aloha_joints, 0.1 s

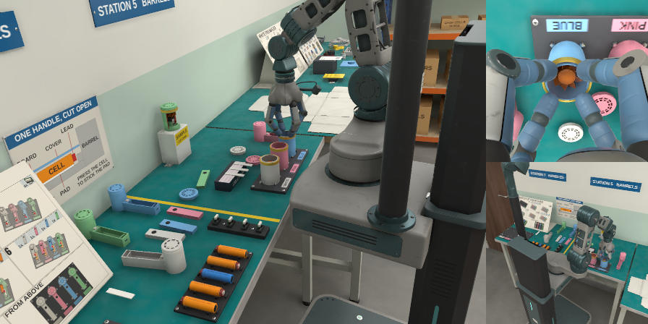R joints 85 -77 6 130 0 44 -65, 359 -207 97, 0 0 -100, 56 83 0, 35, tips 0 -27 156, 27 0 157, 0 27 157, -27 0 156. Torso joints 572. Base. Camera -200 849 592, 51 -73 -45, -84 -54 -8
[1.481, -1.336, 0.109, 2.269, -0.001, 0.766, -1.127, 0.22, 0.000, -0.027, 0.156, 0.027, 0.000, 0.157, 0.000, 0.027, 0.157, -0.027, 0.000, 0.156, 0.572, 0.000, 0.000, 0.000]

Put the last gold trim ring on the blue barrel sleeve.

[1.481, -1.336, 0.109, 2.270, 0.000, 0.766, -1.126, 0.12, 0.000, -0.026, 0.155, 0.023, 0.000, 0.154, 0.000, 0.023, 0.154, -0.023, 0.000, 0.153, 0.572, 0.000, 0.000, 0.000]
